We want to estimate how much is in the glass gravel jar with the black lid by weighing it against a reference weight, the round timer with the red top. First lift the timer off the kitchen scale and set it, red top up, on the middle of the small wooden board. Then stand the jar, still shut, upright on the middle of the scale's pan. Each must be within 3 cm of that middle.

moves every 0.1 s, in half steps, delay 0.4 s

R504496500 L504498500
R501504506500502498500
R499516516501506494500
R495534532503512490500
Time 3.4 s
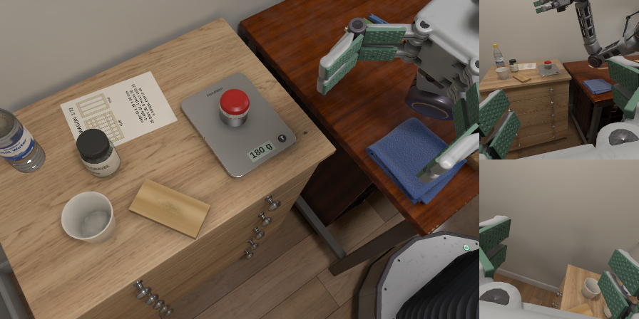C564 R538569293428525435434502575112e612644361 L606599178467513593589472535112e712642136

R490552547505518486500
R487566559506524482500
R484572565506526478500
R484574567506526476500
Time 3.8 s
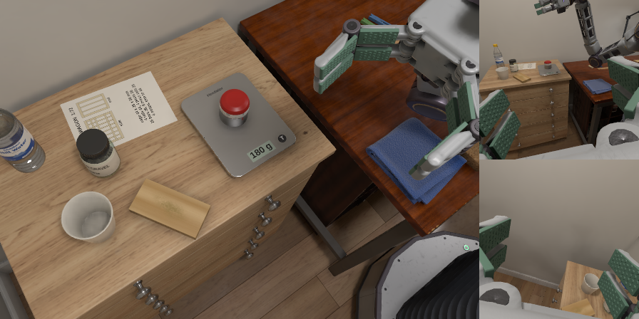C564 R537572295427528438436504577112e613645361 L607599178467513593589472536112e712642136

R484576567506528478500 L502496498
R484578565506528478500
R484576565506526478500
R486576565506526478500
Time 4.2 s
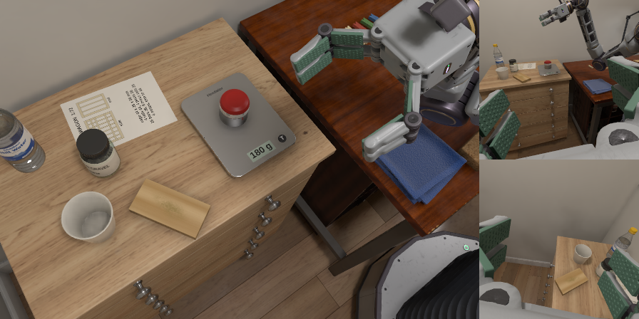C564 R533588309422541452451508587112e620651362 L607599178467513593589472535112e712642136

R486576565506526478500
R487576563508526479500
R487578563508528477500
R487578563506528478500
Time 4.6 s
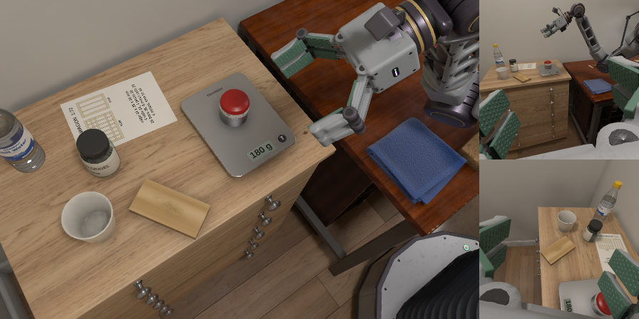C564 R529605323422555470471512595112e627655363 L606599178467513593589472535112e712642136

R489578561506526478500
R489580561506526478500
R487578561506526478500e502496504
R489576557506526478500e502482520
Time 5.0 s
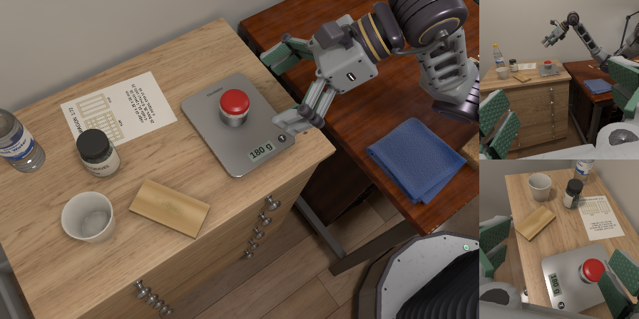C564 R525623338428569488493510599112e633656366 L606599178467513593589472535112e712642136

R491570553506524480500e503470532
R494556544505520484500
R495540530503514490500e495482516
R499520516502508494500e497482516
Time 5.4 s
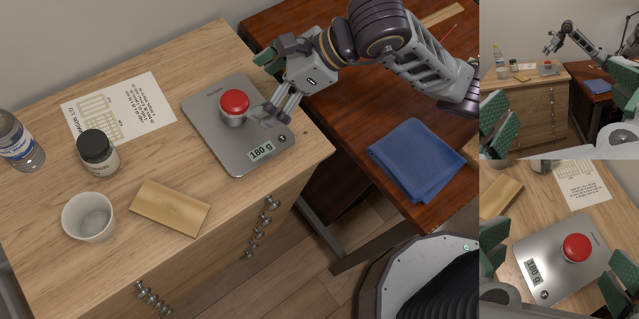C564 R522641351440580504514506599112e635656367 L606599178467513593589472536112e712642136

hold
hold
hold
R502496500
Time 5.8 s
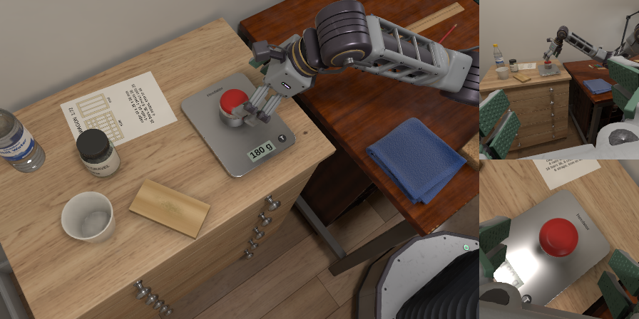C564 R519654360450585514527501596112e636651372 L606599178467513593589472536112e712642136

hold
hold
R504492498
hold
hold
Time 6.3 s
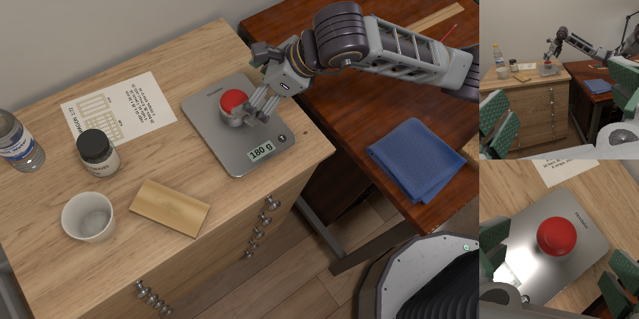C564 R520654360450586514528500596112e636650373 L606599178467513593589472535112e712642136

hold
R496510502
R488528503
R478548504
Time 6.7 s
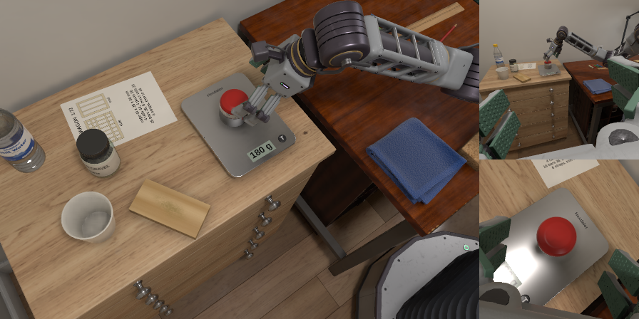C564 R520653360450586514528500596112e636650373 L606599178467513593589472535112e712642136

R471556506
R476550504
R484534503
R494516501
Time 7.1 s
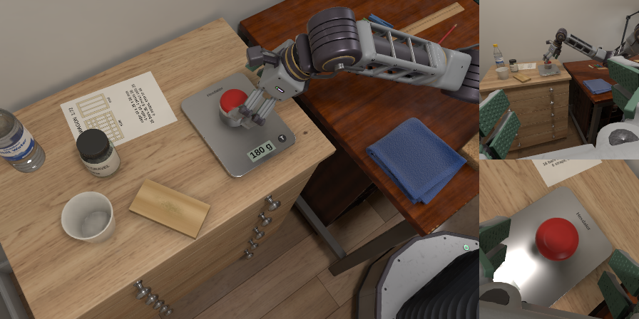C564 R517658360450586514528500596112e636650373 L606599178467513593589472536112e712642136

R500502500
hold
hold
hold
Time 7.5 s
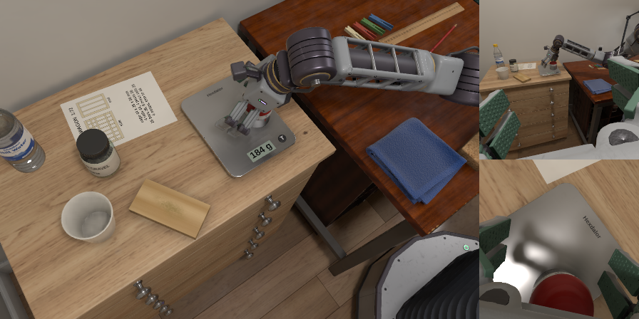C564 R512669361451586514528500596112e635651372 L606599178467513593589472535112e712642136

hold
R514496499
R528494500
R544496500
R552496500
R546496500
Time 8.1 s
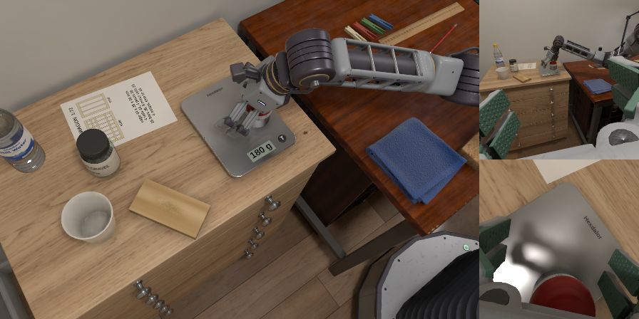C564 R512669361450586514528500596112e635651372 L606599178467513593589472535112e712642136

R532496501
R518498500
hold
hold
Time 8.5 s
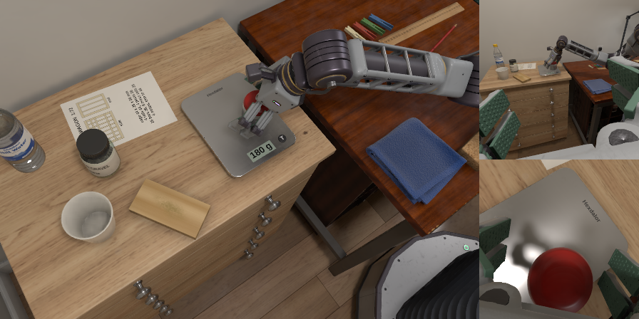C564 R520669361450585514527500596112e642653372 L606599178467513593589472535112e712642136

hold
R502496500500500500460
R502496500500500500460
R502496500500500500460
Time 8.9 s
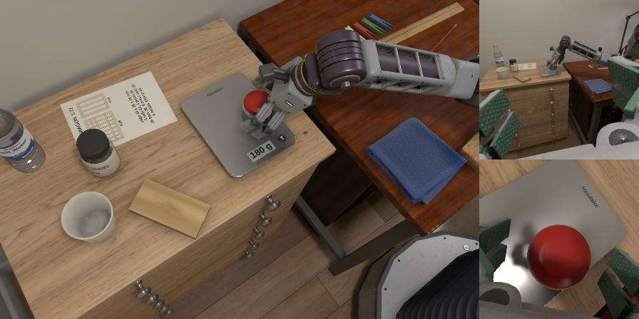C564 R524669361450586514527500596112e646655373 L606599178467513593589472535112e712642136

R502496498500500500460
R502496498500500502468
hold
R504492500
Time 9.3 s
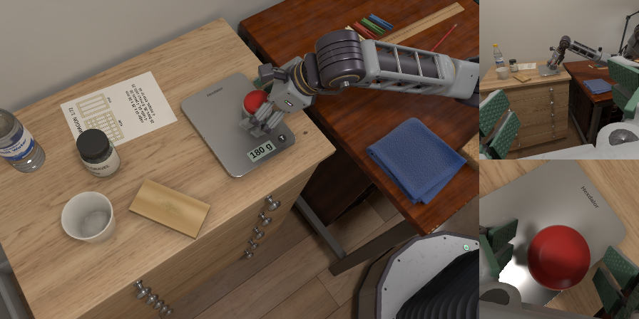C564 R524669362450586514528500596092e646655373 L606599178467513593589472535112e712642136

R504476500
R502456500
R502446498500500500500
R502448498
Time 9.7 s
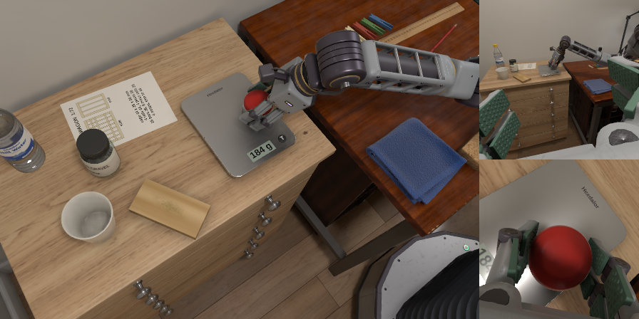C564 R524669361450585514528500596061e646655372 L606599178467513593589472535112e712642136

R502466500
hold
L504498500
hold
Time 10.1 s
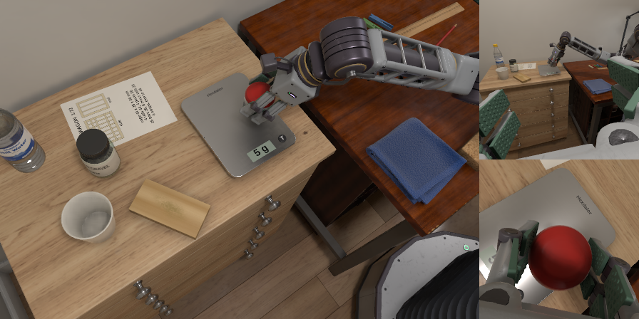C564 R524661361450585514528500596061e644653373 L606599178467513593589472535112e712642136

R502494496
R493494485
R482494472500496500500
R466496453500492500500
R451496434500488500500e445482491
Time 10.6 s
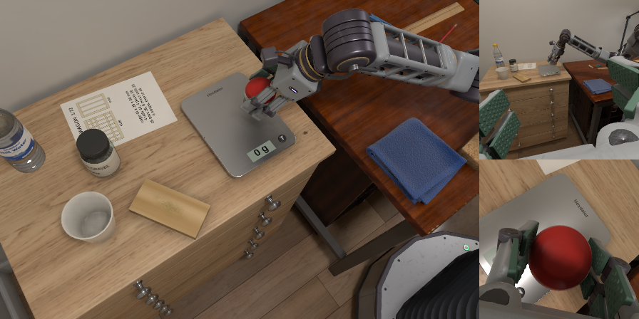C564 R524658361450586514528500596061e642652374 L606599178467513593589472535112e712642136

R444494423500486502500
R441492419500484502500
R441492417500484502500
R441492419498484502500
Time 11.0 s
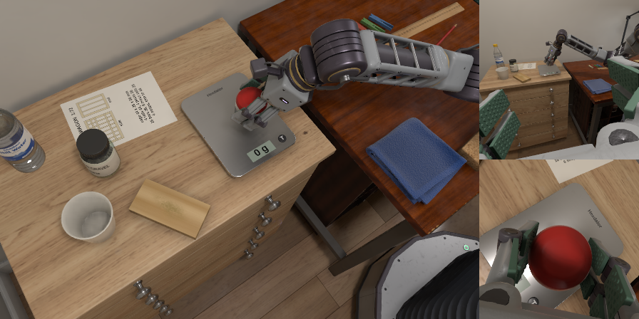C564 R518659354450586512524500597061e637650374 L607599178467513593589472536112e712642136

R446494425498486502500
R452492432500486502500e442466479
R455492434500486502500e445462481
R459494438498488502500e449458484
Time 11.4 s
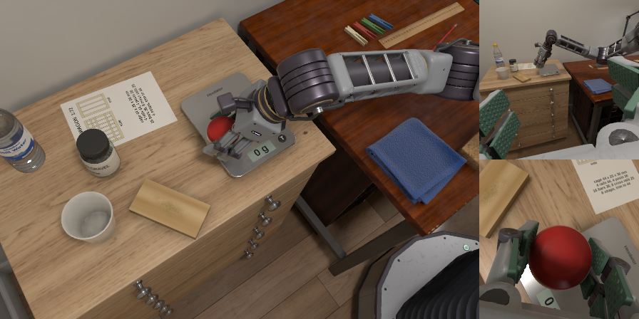C564 R505658336449586507513499599061e623644371 L606599178467513593589472535112e712642136

R461496444498490502500e452462478
R460504446498492502500
R459520442498494502500
R466532447
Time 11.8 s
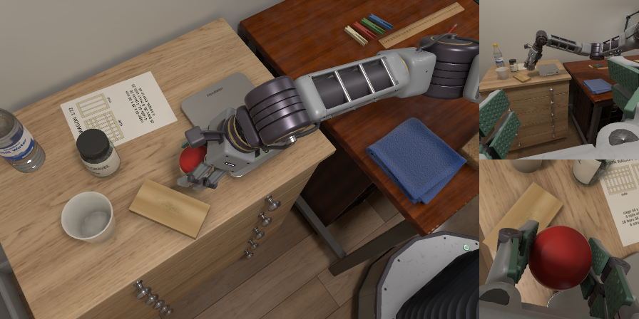C564 R493658321449586502503499600061e610636367 L606599178467513593589472536112e712642136

R483532466500498502500
R495526486
R502518496
R504510500
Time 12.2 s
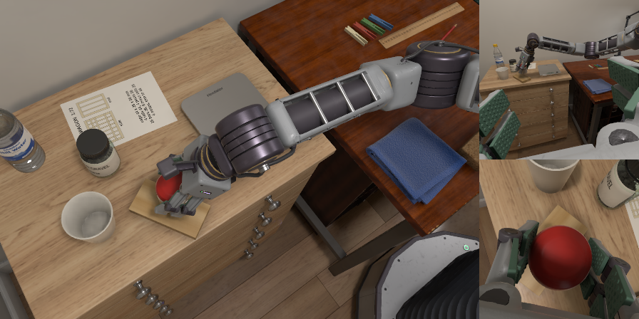C564 R484663309449586499498500600061e601633360 L606599178467513593589472536112e712642136

hold
R502498498
hold
hold
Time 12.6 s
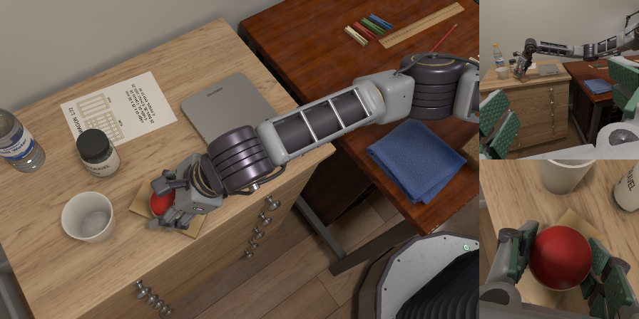C564 R482669307448585499498500600061e600635355 L607599178467513593589472536112e712642136

R504496500500500500515
R504492500500500500533
R506480501
R510462501500500500530
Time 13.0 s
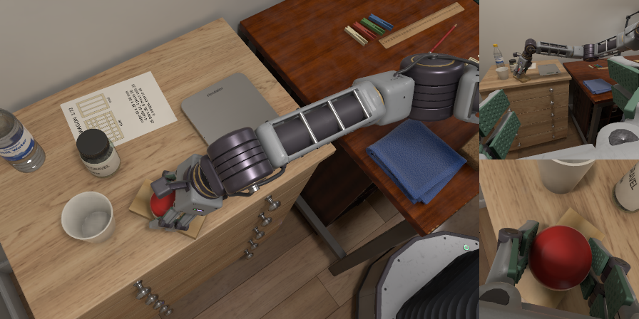C564 R482669307448585499498500600061e600636355 L607599178467513593589472535112e712642136

R510436505
R503418514500500502500
R475426534499500508500
R447448552499498512500
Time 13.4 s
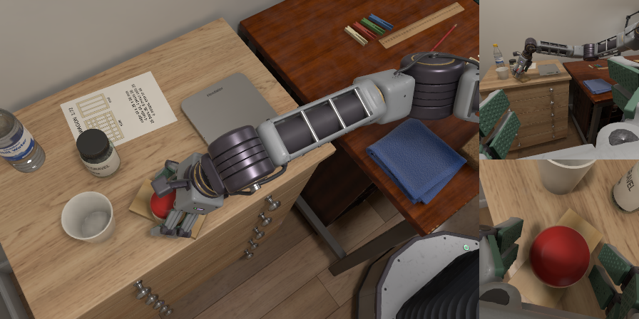C564 R483667307448586499498500600097e600635355 L606599178467513593589472535112e712642136

R428470564499498514500e483492483
R422484566499500516500e480496474
R425492562501500516500e478494470
R433488557501498514500
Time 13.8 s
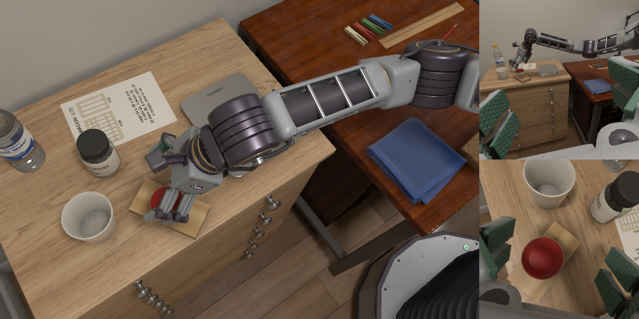C564 R479652312445584499498500600105e598630358 L607599178467513593589472535112e712642136

R450490542501498512500
R467492529
R485496515501500506500
hold
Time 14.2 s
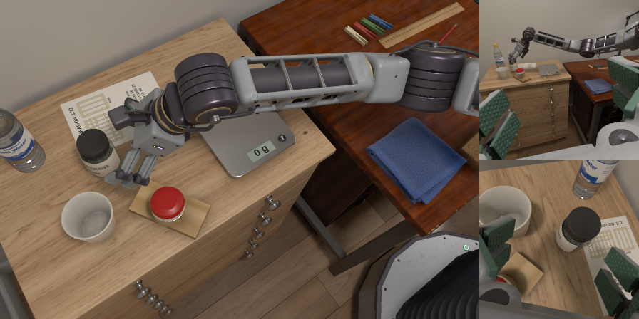C564 R462649326437578498497500600105e594628354 L606599178467513593589472536112e712642136

hold
hold
hold
hold
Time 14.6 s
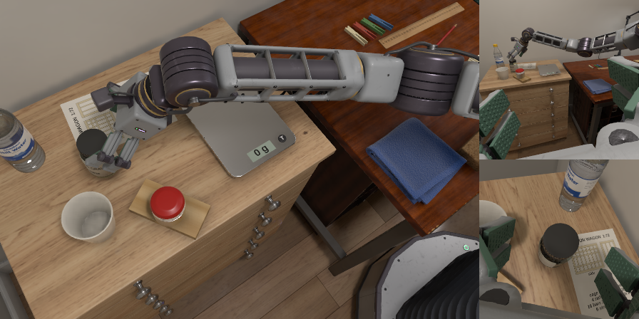C564 R455649331433575497496500600105e591625350 L606599178467513593589472535112e712642136

R498508500
R492522499
R486542499
R480556500
R476564502
